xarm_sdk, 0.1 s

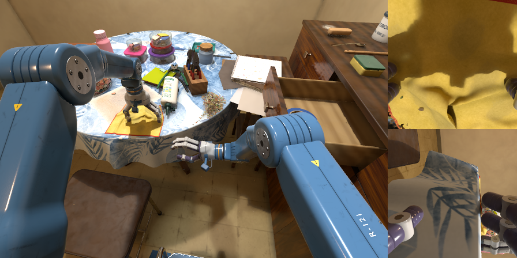R 554 137 730, 0 98 -17, 0 17 98, 59, tips 0 -39 145, 12 37 147, -12 37 147. L 667 303 775, 3 0 -100, -19 98 -1, 109, tips 0 64 145, 12 -63 146, -12 -63 147. Head 9 47. Camera 153 11 1320, 66 10 -74, 15 -99 0
right.set_servo_cartesian([554.0, 136.9, 729.6, 99.9, -0.1, 180.0])
right.set_gripper_position(398)
right.move_thumb(0.0, -38.7, 145.4)
right.move_index(11.5, 37.5, 146.5)
right.move_middle(-11.5, 37.5, 146.5)
left.set_servo_cartesian([666.7, 303.0, 775.3, -179.4, 1.5, -169.2])
left.set_gripper_position(737)
left.move_thumb(0.0, 63.5, 145.0)
left.move_index(11.5, -62.9, 146.1)
left.move_middle(-11.5, -62.8, 146.6)
head.move(8.6, 47.0)

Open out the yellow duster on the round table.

right.set_servo_cartesian([554.8, 137.4, 728.8, 100.0, -0.1, 179.9])
right.set_gripper_position(402)
right.move_thumb(0.0, -39.5, 145.7)
right.move_index(11.5, 37.8, 146.6)
right.move_middle(-11.5, 37.8, 146.6)
left.set_servo_cartesian([669.0, 308.0, 771.1, -178.9, 1.4, -168.8])
left.set_gripper_position(785)
left.move_thumb(0.0, 67.8, 145.0)
left.move_index(11.5, -65.9, 146.1)
left.move_middle(-11.5, -65.8, 146.0)
head.move(8.5, 47.0)
